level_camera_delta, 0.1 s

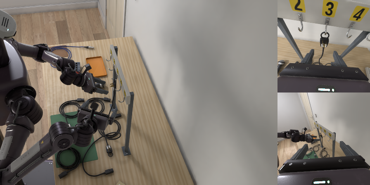R -74 979 780, 23 38 90, 96 4 -26, 110. L -85 1198 1092, 82 53 20, 27 -6 -96, 66. Camera 1606, 6 74 66, 100 -8 0

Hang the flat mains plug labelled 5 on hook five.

R499500500500500500500 L500500501499500500500
